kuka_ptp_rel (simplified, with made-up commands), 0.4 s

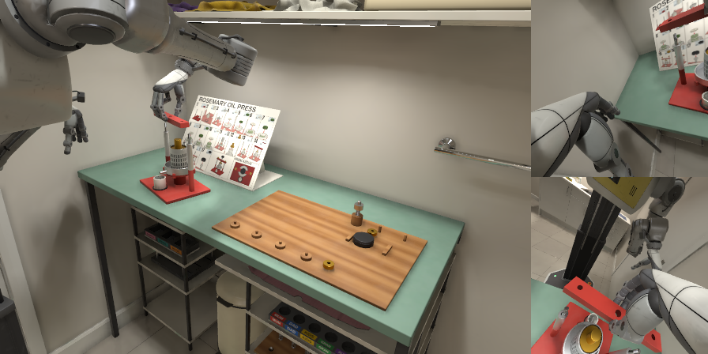R joints 71 21 -56 77 108 -98 -82, 576 38 1105, -2 -1 -100, -89 46 1, 24, tips 15 32 134, 26 71 135, 7 72 135, -11 46 60. L joints -6 13 -36 144 -31 -115 55, 371 239 1031, 0 0 -100, -82 -57 0, 104, tips 9 10 133, 25 -112 135, 6 -113 135, -11 -113 131. Torso joints 903. Base. Camera -316 -719 1370, 84 38 -38, 43 -90 3

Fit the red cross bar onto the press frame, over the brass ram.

R: PTP_REL {A1 0.27, A2 -1.81, A3 -0.77, A4 -5.43, A5 -1.09, A6 -1.27, A7 -5.17}
R: GRIP(8.9)
L: PTP_REL {A1 -0.03, A2 0.04, A3 0.08, A4 0.05, A5 0.08, A6 0.02, A7 -0.01}
